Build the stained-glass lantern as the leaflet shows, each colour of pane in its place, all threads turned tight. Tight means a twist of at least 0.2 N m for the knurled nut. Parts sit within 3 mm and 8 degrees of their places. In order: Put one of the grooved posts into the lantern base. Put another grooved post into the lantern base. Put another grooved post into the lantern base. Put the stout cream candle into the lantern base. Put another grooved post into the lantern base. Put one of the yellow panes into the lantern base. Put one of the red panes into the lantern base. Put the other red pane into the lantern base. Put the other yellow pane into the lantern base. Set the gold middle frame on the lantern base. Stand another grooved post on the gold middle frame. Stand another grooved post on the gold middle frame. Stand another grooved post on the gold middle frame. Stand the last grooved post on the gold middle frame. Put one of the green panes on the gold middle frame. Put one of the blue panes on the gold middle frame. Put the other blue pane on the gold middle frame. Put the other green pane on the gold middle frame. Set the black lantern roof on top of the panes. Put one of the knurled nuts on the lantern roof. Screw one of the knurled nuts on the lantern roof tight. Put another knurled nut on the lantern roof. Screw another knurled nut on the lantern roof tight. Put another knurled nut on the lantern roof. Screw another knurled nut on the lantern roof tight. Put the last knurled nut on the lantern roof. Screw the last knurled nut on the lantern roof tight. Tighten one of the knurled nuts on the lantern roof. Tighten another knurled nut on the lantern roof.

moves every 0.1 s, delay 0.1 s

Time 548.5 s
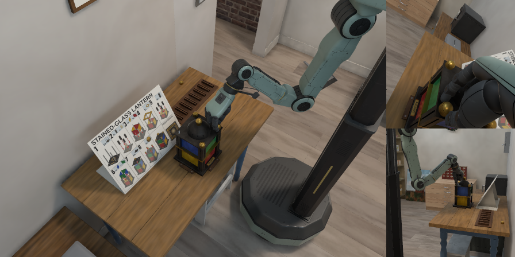C553 R529762462499600500423499436004t509541649i531573651m508554584r487550575e622752492

Rt511507497i494492497
Rt510508498i496492498
hold
Rt503498500i498502500
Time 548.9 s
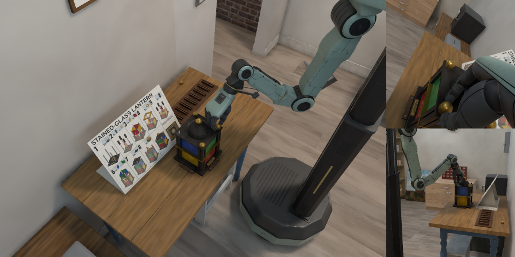C553 R529762462499600500423499436009t518537649i522576651m508554584r487550575e622752492

Rt502496500i499504500
Rt500496500i500504500
Rt493498500i507501500
Rt486503500i513497500
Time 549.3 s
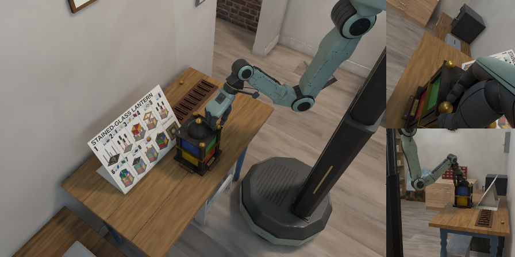C553 R529762462499600500423499436014t521534649i521579651m508554584r487550575e622752492

Rt483508500i515493500
Rt489509499i510492499
Rt498509499i503492499
Rt505509499i497491498
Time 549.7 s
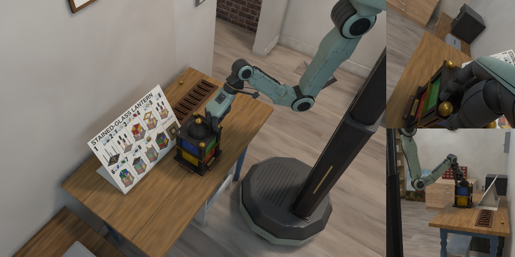C553 R529762462499600500423499436005t503539649i537573651m508554584r487550575e622752492

Rt507509499i494491498
Rt508505500i495493498
Rt508504500i495494498
Rt509504500i495495498
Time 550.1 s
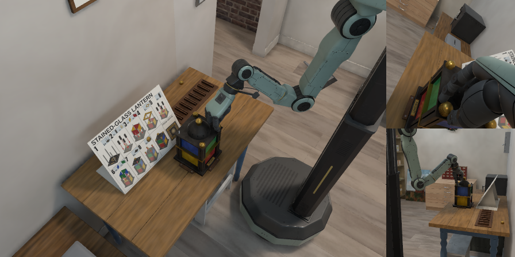C553 R529762462499600500423499436000t505544648i535570650m508554584r487550575e622752492

Rt510504499i494495498
Rt510504498i493494497
Rt511505498i493494497
Rt511506497i493493497
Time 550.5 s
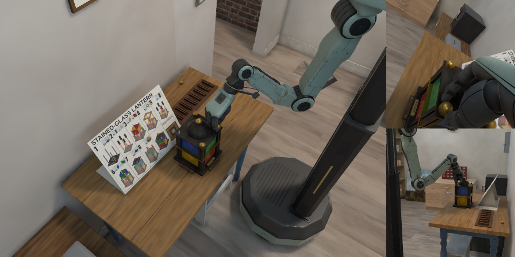C553 R529762462499600500423499436005t511540649i530574651m508554584r487550575e621752492

Rt510508497i495492497
Rt508508498
Rt503499500i498502500
Rt502496500i499504500
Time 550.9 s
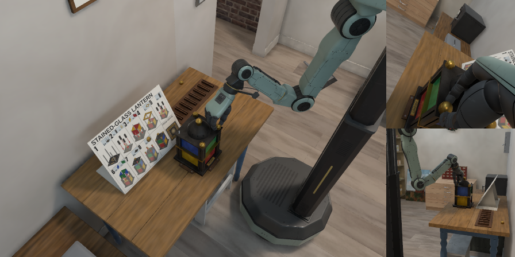C553 R529762462499600500423499436008t520538649i521575650m508554584r487550575e622752492

Rt501496500i499504500
Rt496497500i504502500
R500501500t488501500i511499500
Rt483506500i515494500
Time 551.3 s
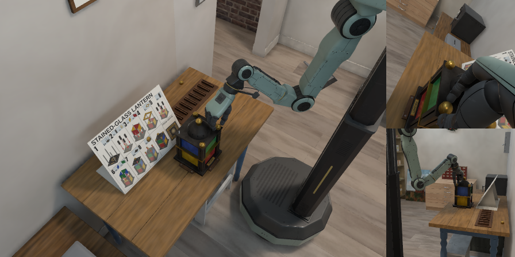C553 R529762462499600500423499436015t520533649i521579650m508554584r487550575e622752492

R500500500t485509500i513492500
Rt494509500i506492500
Rt503509499i499492499
Rt508510499i494491498
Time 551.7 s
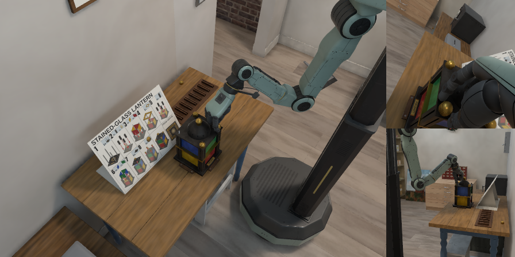C553 R529762462499600500423499436003t502541649i538572650m508554584r487550575e622752492

Rt509505499
Rt508504500
Rt508504500i496494498
Rt509504499i495494497
